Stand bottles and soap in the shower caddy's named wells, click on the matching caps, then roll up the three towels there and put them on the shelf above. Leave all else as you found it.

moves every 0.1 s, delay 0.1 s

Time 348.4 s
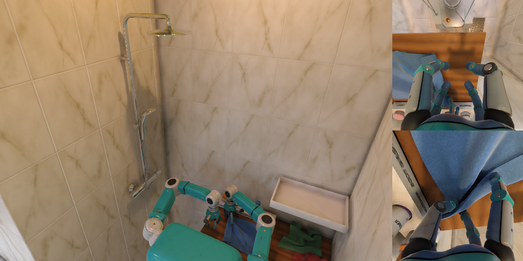C530 R561827537500600500400500490002t500492624i575500622m500508625r425500622e598776475 L528810507500600499404500473044t500528623i529500623m500471623r471500623e468770545

Re498517501
Re497524500
R500498500e495522501
Re493522501
Re492522500
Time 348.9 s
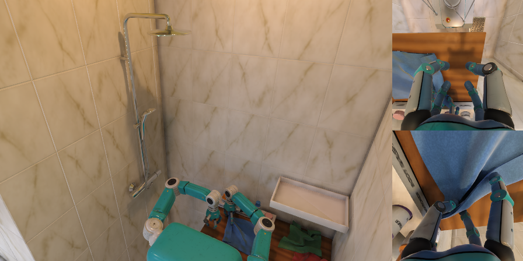C530 R561827537500600500400500490002t500492624i575500622m500508625r425500622e596787476 L528810507500600499404500473044t500528623i529500623m500471623r471500623e468770545

Re493518500
hold
hold
hold
hold
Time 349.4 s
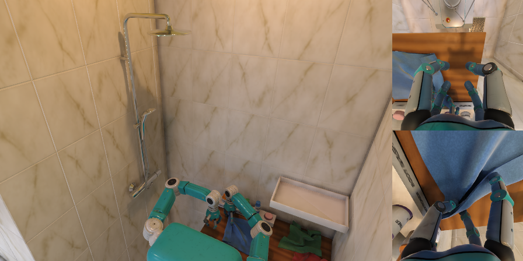C530 R561827537500600500400500490002t500492624i575500622m500508625r425500622e594791476 L528810507500600499404500473044t500528623i529500623m500471623r471500623e468770545

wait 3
R499496499 L502500498501499499500t500504500i503500500m500497501r497500501
R499493499500500501500 L505500496503497499500t500506500i506500500m500494501r494500501
R498490499499500502500e502492499 L508501492505494498500m500495500r495500500
R498489498498500503500e502488501 L511502490506493498500
R498488498498500503500e501490501 L512503490506492497500
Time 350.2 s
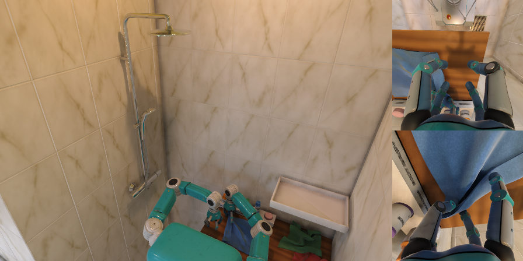C530 R560824537497600498401497490002t500492624i575500622m500508625r425500622e594788476 L532811504502600506406504466054t500534623i534500623m500466623r467500623e473769543

R498488498499500503500e502490501 L513503491507492497500r499500500
R497487498499500502500e501489501 L513502490507492497500
R497487498498500502500e499490501 L513502489507492497500
R498488498498500503500e500488502 L512503490507492497500
R498488498498499503500e501489500 L513503491507492497500e518488488
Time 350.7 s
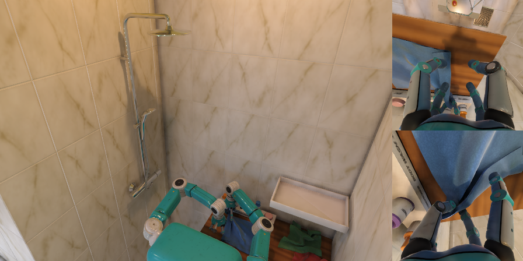C530 R559819536493600496401493490002t500492624i575500622m500508625r425500622e595782476 L538813500506598518412513455055t500534623i535500623m500466623r466500623e483766538

R498487498499500503500e500491501 L513503490506492497500e516482486
R497487498499500503500e500491501 L512502490506493497500e517486486
R498490499499500502500e500489501 L509502492505494498500
R499493499499500501500 L507501495503496498500
L503499497502498499500
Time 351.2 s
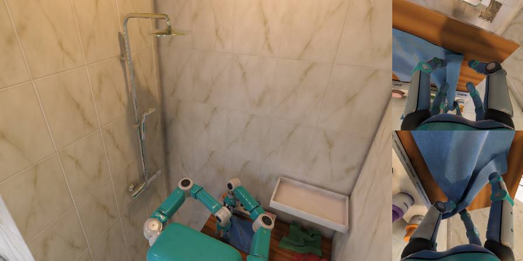C530 R558813536488599493401488490002t500493624i575500622m500508625r425500622e595777476 L545815496507595529420523445055t500534623i535500623m500466623r466500623e490760532

L500499498
R499498499
hold
hold
hold
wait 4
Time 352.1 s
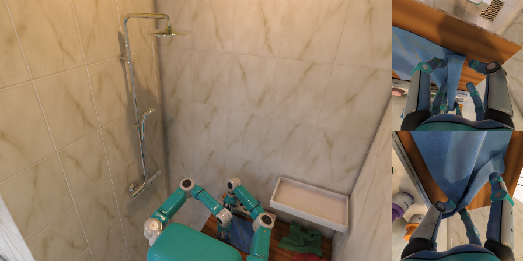C530 R558813536488599493401488490002t500493624i575500622m500508625r425500622e595777476 L545815496507595530420524445055t500534623i535500623m500466623r466500623e491760531

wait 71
R498501500 L501499500499501500500t500498500i498500500m500501500r502500500
R496504501500500499500e498497500 L501499500498503501500t500490500i489500500m500510500r510500500
R494508502501500498500e497496501 L502499501496505502500t500488500i488500500m500512500r512500500
R493510503e496500501 L503500501495506502500t500494500i494500500m500506500r506500500
R491512503501500499500e494503502 L504501501495506502500t500491496i487500495m500513495r513500495
